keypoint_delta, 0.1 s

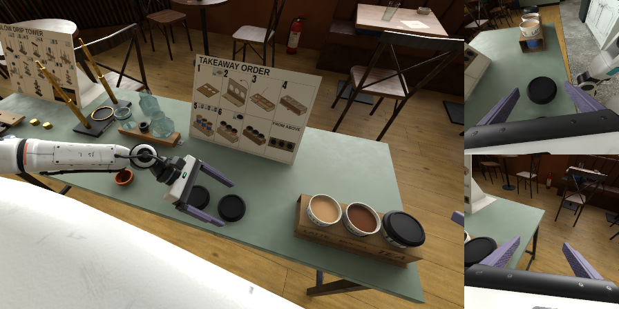R 580 439 156, 6 58 81, 100 1 -8, 110. L -23 540 246, 76 63 -17, -22 0 -98, 116. Base. Head 23 52. Camera 576, 0 78 62, 100 0 0

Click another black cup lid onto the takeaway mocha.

R500500500 L515512496500501502499501502 B500500500 E499500
